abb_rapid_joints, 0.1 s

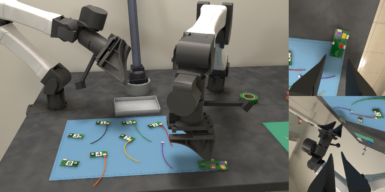R joints 65 -48 154 5 114 -32, 257 -96 158, 73 60 -32, -64 46 -61, 19. L joints 35 50 51 77 91 -68, 466 70 43, 4 0 -100, 97 -23 4, 46. Camera 962 -201 461, -87 21 -44, 23 97 0
T_ROB_R: MoveAbsJ [64.5,-48.1,154.0,4.6,113.9,-31.7], vmax, fine, tool0;
T_ROB_R: g_MoveTo 19.2;
T_ROB_L: MoveAbsJ [35.0,49.7,51.1,77.4,91.4,-68.0], vmax, fine, tool0;
T_ROB_L: g_MoveTo 46.0;

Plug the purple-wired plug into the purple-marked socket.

T_ROB_L: MoveAbsJ [35.0,50.2,51.1,77.2,91.1,-68.3], vmax, fine, tool0;
